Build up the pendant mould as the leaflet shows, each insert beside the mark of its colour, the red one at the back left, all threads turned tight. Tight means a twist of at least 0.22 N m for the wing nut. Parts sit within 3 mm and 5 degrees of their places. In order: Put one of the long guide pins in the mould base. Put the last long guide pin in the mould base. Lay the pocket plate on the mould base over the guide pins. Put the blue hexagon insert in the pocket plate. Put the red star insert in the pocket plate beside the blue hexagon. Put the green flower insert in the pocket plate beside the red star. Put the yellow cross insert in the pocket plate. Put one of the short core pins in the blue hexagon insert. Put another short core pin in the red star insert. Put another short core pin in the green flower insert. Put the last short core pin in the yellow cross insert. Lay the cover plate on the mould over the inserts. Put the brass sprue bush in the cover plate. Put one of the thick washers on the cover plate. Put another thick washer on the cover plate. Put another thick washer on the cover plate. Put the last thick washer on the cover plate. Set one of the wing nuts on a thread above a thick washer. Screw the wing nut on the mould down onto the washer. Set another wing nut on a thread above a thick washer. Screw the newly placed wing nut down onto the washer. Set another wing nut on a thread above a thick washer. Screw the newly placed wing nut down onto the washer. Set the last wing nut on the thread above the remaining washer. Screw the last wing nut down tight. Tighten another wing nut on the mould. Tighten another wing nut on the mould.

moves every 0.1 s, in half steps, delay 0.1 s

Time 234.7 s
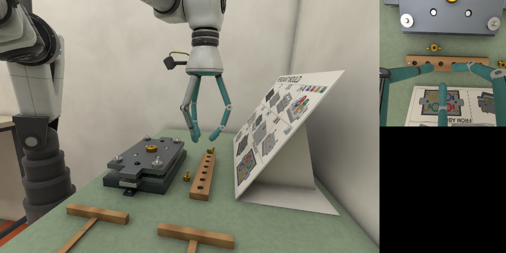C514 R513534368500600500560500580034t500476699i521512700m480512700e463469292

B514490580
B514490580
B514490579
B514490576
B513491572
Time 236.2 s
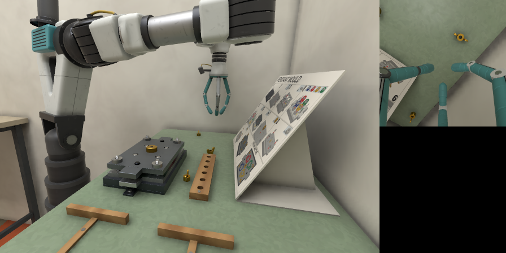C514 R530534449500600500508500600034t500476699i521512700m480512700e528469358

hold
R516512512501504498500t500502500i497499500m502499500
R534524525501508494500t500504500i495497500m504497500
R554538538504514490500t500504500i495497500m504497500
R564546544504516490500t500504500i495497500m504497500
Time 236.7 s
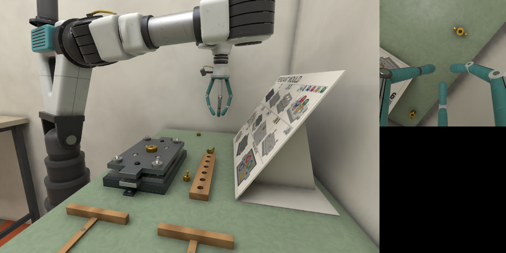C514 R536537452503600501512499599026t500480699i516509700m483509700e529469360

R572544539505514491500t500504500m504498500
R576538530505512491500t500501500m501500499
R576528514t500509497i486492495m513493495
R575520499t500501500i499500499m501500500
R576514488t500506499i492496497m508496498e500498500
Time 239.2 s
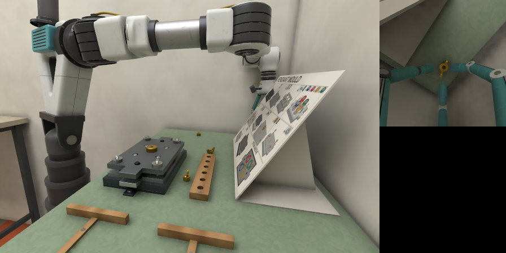C514 R585551447507600497510503599037t500475699i521512700m479512699e532472371

R497534501
R498536499
R497534501
R497524498
R496512500
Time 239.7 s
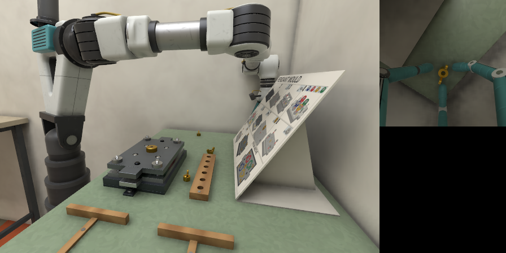C514 R585559447507600497510503599038t500474699i522513700m478513699e532473371

hold
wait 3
Rt500503500i498499500m502499500
Rt500508500i493496500m507496500
Rt500503500i499499500m502499500
Rt500505498i493496498m507496498
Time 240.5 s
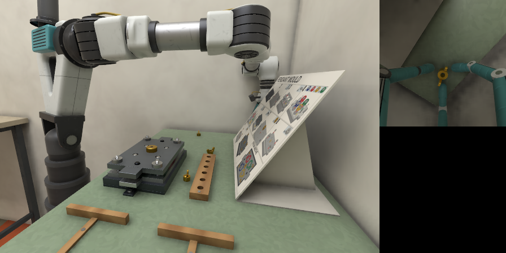C514 R585559447507600497510503599028t500480699i518510699m482510699e532473371

Rt500511496i485492495m515491495
Rt500518495i478487492m522487492
Rt500514496
hold
R498496499
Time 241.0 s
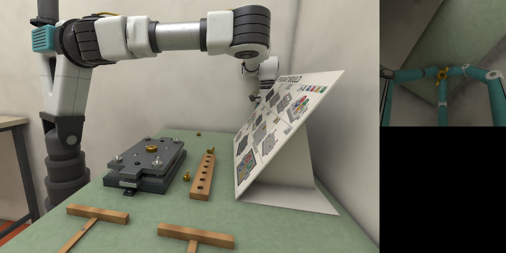C514 R585559447507600497510503599012t500486697i510506697m490506697e532473371

R498480499
R496460500
R489450507503504499500
R480450514505508499500
R470462522508512498500
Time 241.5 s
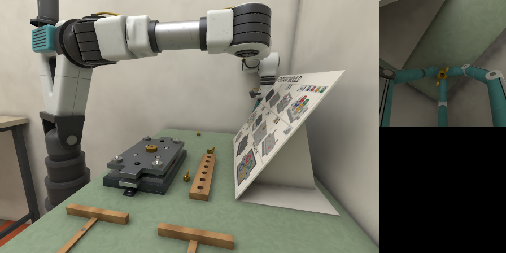C514 R585553448507600498511502599012t500486697i510506697m490506697e532472370

R460474527508514498500
R450484528508512498500
R439490526505510499500
R428492522e497496489
R420492519e497496489
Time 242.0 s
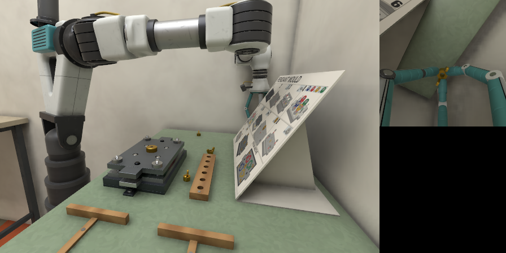C514 R576548454508600502520496598012t500486697i510506697m490506697e531471367

R416494519502500501500e498496492
R415494516e498500492
R416488514501500503500e499498495
R417478510500500504500e498492496
R417462505498500508500
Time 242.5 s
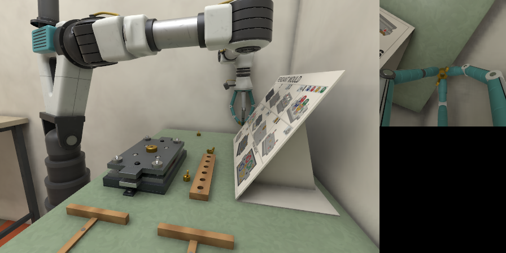C514 R558546457508600503521495598012t500486697i510506697m490506697e531470365

R419446498496500510500
R427442493495500511500
R440446491496500510500
R459464494498500508500
hold
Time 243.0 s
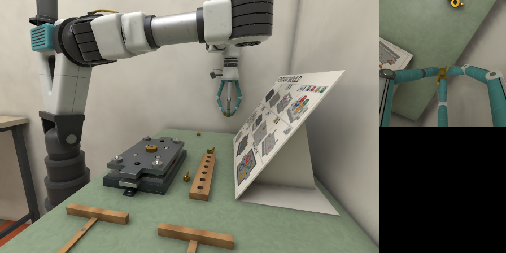C514 R543536456502600501521499598012t500486697i510506697m490506697e530467365

hold
hold
hold
B498502497
B493508487
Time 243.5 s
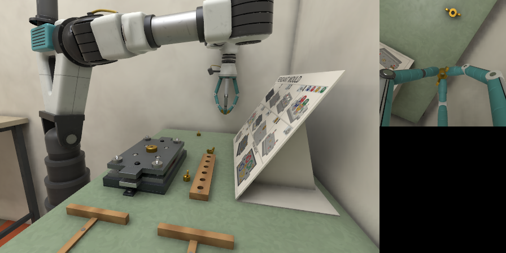C514 R541534456500600500521500598012t500486697i510506697m490506697e530467364

B485516474
B477525460
B470533448
B465539438
B461543431
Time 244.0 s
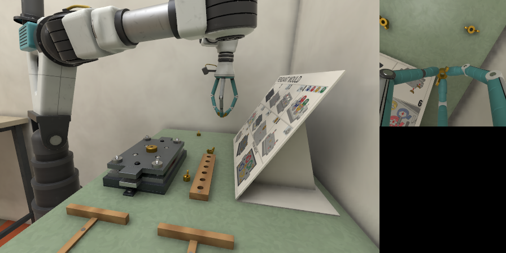C514 R531535433500600500534500594012t500486697i510506697m490506697e502467341

Ri485489494m515492494 B459546427
B458547426
R497500501498500499500 B459545428
B462542432
Rt500507498i490496496m508494497 B466538439
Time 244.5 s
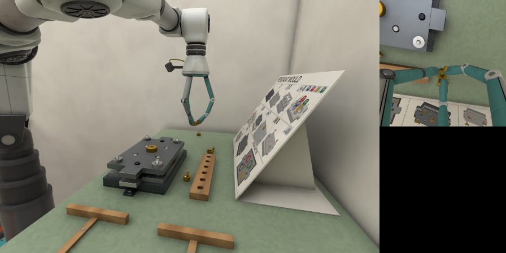C514 R498534394501600500558500581012t500486697i511504697m490507697e447467312

Rm507494497 B472532448
B478524460
Rm508494497 B485515474
B493507488
hold
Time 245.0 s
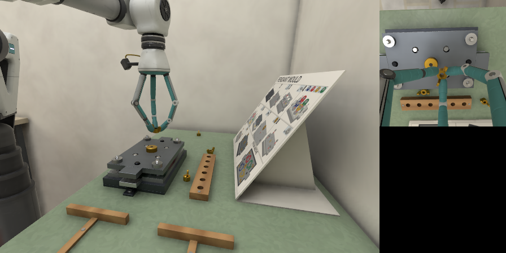C514 R476534376501600500570500572013t500486697i510505697m489507697e418467304

hold
R498500499
hold
hold
hold
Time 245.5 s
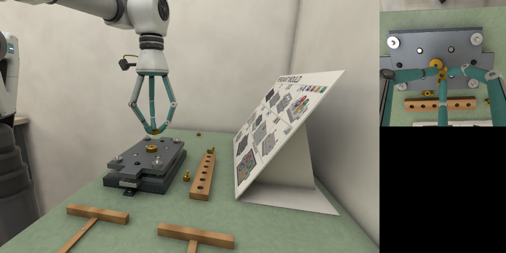C514 R477534374500600500570500571013t500486697i510506697m489507698e418467304

hold
hold
Ri491496497m509493497
hold
hold
